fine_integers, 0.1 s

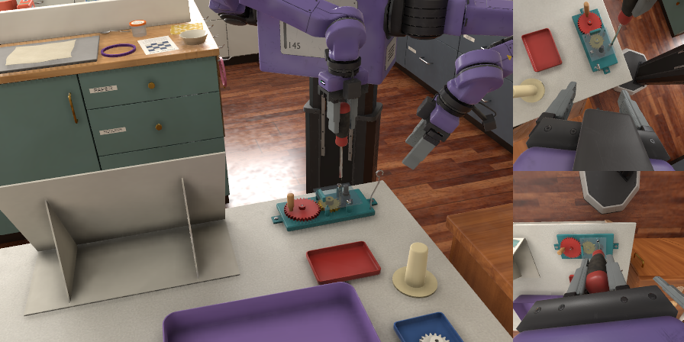R 337 132 205, 0 0 -100, -74 67 0, 30. L 344 290 170, 6 -49 -87, -99 -13 0, 80. Base. Camera 1338 429 730, -76 -39 -52, -43 90 -6
33673,13205,20478,-12676,28722,-36,2981,34399,29000,17036,20638,-18151,5408,7970,0,0,0

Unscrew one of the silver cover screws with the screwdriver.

33733,13144,20465,-1953,31344,-49,2015,34383,29000,17033,20640,-18152,5414,7970,0,1,-5
